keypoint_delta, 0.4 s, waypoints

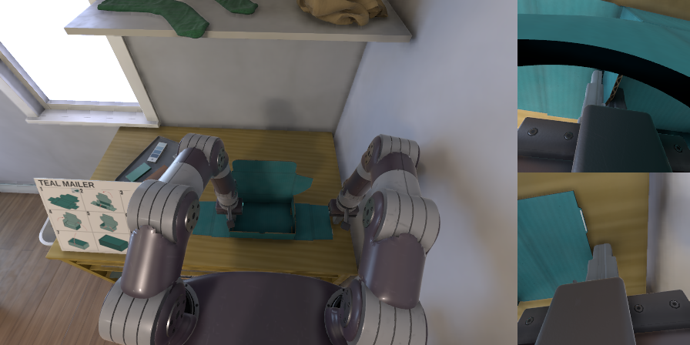R 306 874 410, 0 100 0, 100 0 -4, 0. L -108 884 425, 0 100 0, 100 0 -4, 7. Base. Head 2 54. Camera 899, 0 81 59, 100 0 0

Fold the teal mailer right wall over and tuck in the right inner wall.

R498515499502500503502500503 L500507500493499499506499499 B500500500
